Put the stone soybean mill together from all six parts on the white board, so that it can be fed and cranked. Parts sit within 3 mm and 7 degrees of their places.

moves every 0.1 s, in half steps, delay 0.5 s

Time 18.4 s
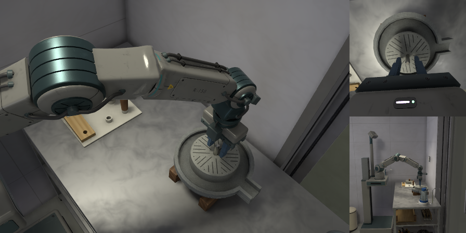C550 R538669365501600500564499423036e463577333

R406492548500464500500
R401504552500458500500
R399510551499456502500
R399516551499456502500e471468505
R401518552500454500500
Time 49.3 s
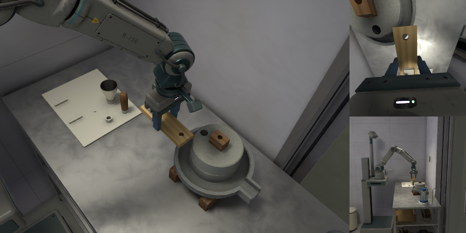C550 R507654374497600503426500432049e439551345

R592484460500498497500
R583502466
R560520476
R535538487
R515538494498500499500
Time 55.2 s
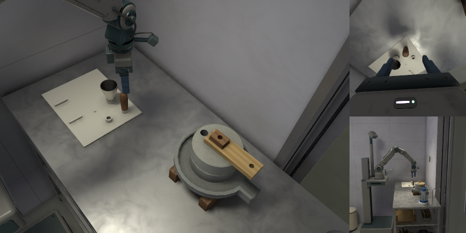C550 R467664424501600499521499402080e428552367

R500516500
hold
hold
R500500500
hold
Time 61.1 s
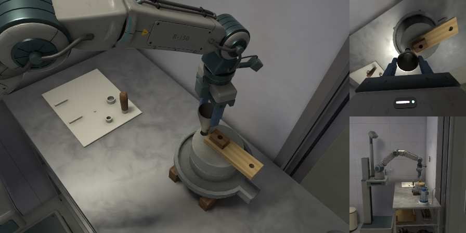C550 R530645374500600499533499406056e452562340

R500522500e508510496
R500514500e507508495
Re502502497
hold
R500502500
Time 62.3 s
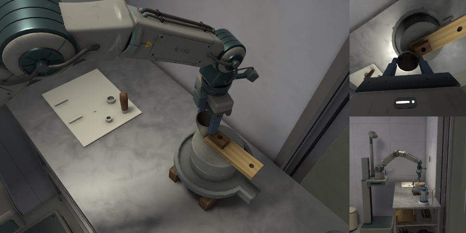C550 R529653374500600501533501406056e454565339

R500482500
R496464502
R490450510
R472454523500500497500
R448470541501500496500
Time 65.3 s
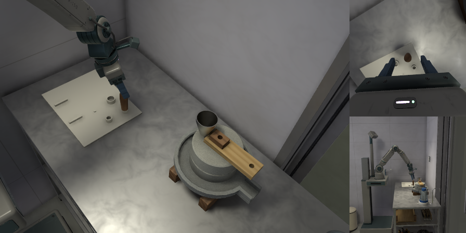C550 R469671422526596509533500406070e420549369

R500546500
R500544500
R500538500
R500526500
R500516500
R500506500
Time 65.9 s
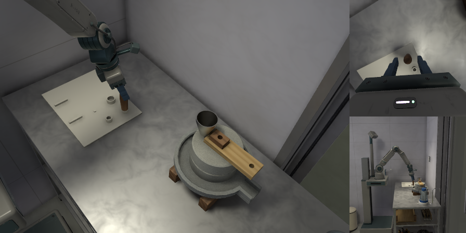C550 R470678422526596509533500406052e422552373

hold
hold
R500500500500500500460
R500500500500500500460
R500500500500500500469
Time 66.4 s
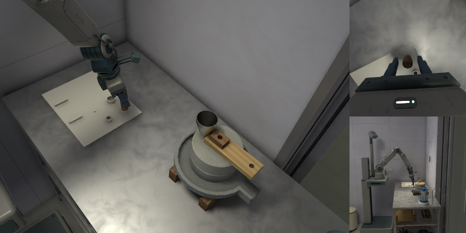C550 R469684423526596509533500406052e423556377

hold
R500494500
R500482500
R501466498
R501452498
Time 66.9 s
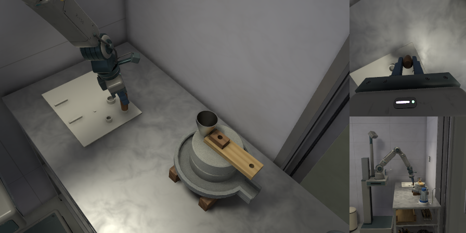C550 R469684422526596509533500406025e423556377

R510436490
R522420482
R539412467
R550414455e507466427
R561424448
R568432442
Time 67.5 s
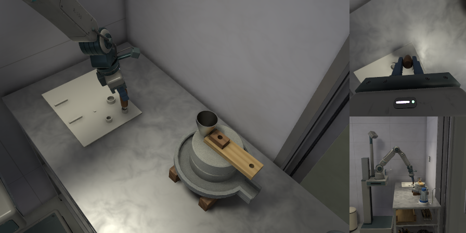C550 R470677422526596509533500406025e421551371

R571440439
R574444438
R575448437
R576452435
R577452434
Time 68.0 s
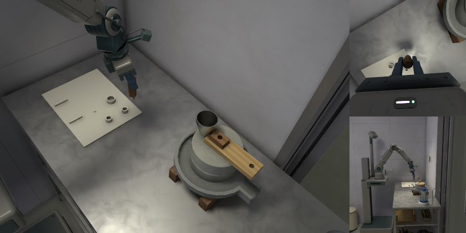C550 R482656412526596509533500406025e422543354

R576452435
R576452435
R576452435
R577452434
R577450434
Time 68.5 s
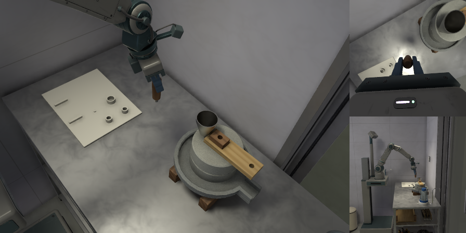C550 R501642395526596509533500406025e426541342

R576450435
R576452435e538524471
R577454434e545530472
R579460432e548534477
R580472433e553542481
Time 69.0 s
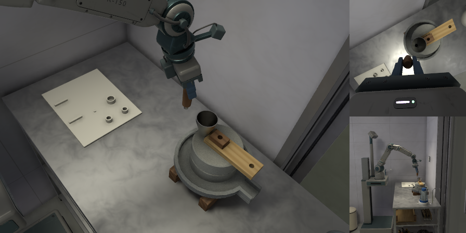C550 R521629378526596509533500406025e432543335

R580492433
R572520437
R559550447
R543570465498500499500
R526580480
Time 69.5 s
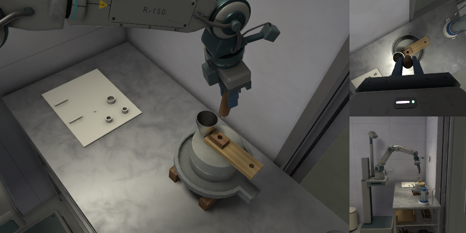C550 R541617361526596509533500406025e443552328

R513576490
R504564495
R500546497
R498530499
R500516500
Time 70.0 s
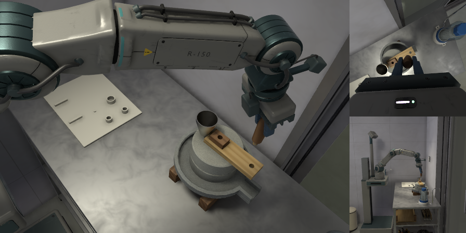C550 R556627347526596508533499406025e455564325

hold
hold
hold
hold
hold
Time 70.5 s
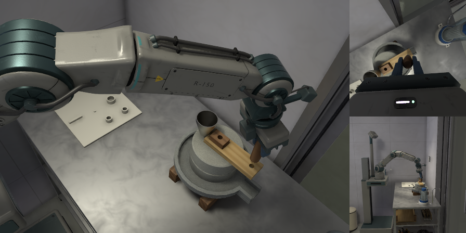C550 R557641346527596508533499406025e457567324

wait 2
R500508500
R503516500
R503520500
R502518501
R499520502
R500520500
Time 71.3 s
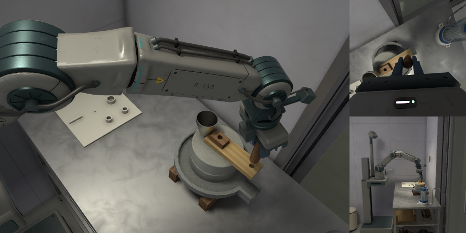C550 R557641346527596508533499406025e457567325

R500518500
R498512499
hold
hold
hold
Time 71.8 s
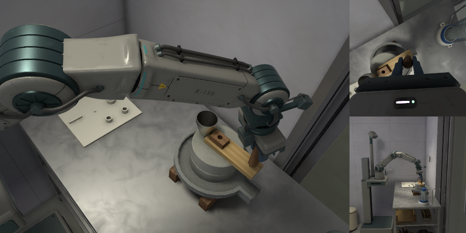C550 R558647347527596508533499406025e458569325

R500500500500500500535
hold
hold
hold
R500498500
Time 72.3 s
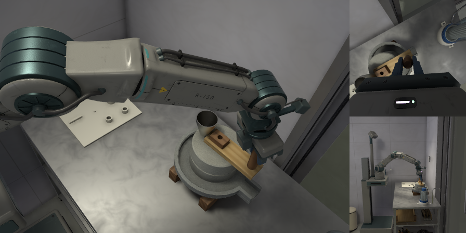C550 R557648346527596508533499406025e459569325

R500486500
R500470500
R499442502
R494422501
R476410499
R454414494
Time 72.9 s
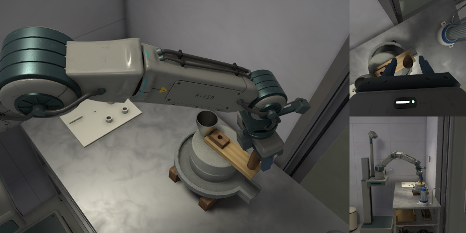C550 R558648346527596508533499406060e458569325

R432430490
R423452488500500500500
R428472492
R441486492e448456485
R458494495
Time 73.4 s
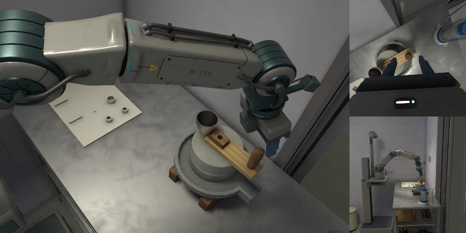C550 R553629346527596508533499406060e452560324

R475496496
hold
R497500500
hold
hold
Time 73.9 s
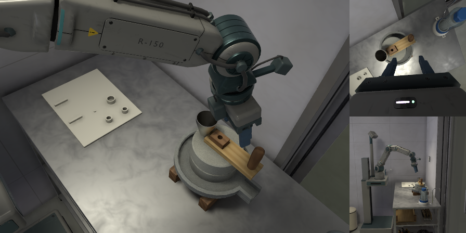C550 R536621344527596508533498406060e437546321

hold
hold
hold
hold
hold
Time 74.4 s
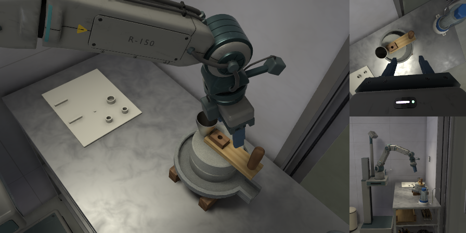C550 R535621344527596508533499406060e435545321

hold
hold
hold
hold
hold
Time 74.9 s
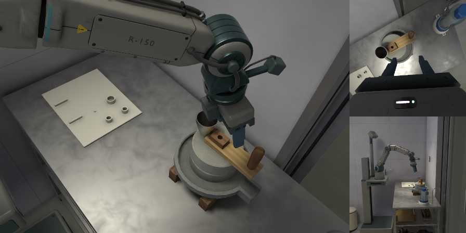C550 R535621344527596508533499406060e435545321

hold
hold
hold
hold
hold
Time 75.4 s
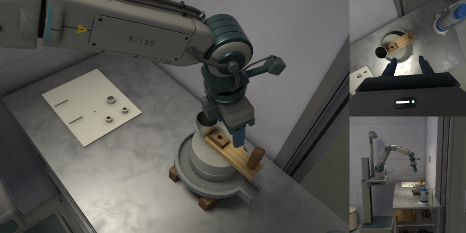C550 R535621344527596508533499406060e435545321

done
